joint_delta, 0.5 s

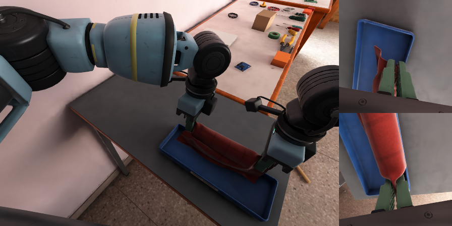R joints 137 49 -108 127 -78 78 12, 389 -187 75, -11 5 -99, 88 -45 -12, 6. L joints 129 8 -99 87 103 -87 -40, 479 -12 75, -11 5 -99, 88 -45 -12, 6. Torso joints 341. Base. Head 8 50. Camera 212 11 442, 64 9 -77, 14 -99 0

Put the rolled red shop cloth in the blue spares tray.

R437500489475567459446499 L459479476460561444479497 B500500500
